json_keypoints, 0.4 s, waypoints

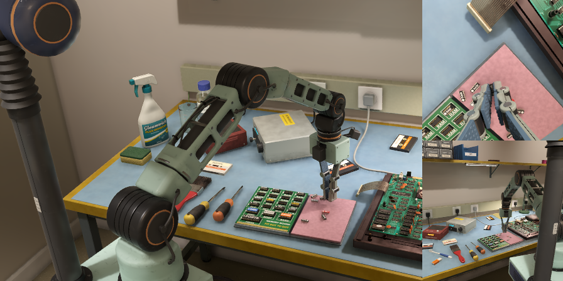R 659 -60 875, 0 0 -100, -23 -97 0, 7. Base. Camera -585 -769 1815, 65 60 -46, 63 -77 -10
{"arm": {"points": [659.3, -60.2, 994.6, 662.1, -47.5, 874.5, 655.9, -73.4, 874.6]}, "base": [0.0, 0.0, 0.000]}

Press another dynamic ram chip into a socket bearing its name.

{"arm": {"points": [657.7, -34.6, 1004.1, 664.3, -28.1, 884.1, 650.2, -42.2, 884.2]}, "base": [-0.1, 0.0, 0.000]}
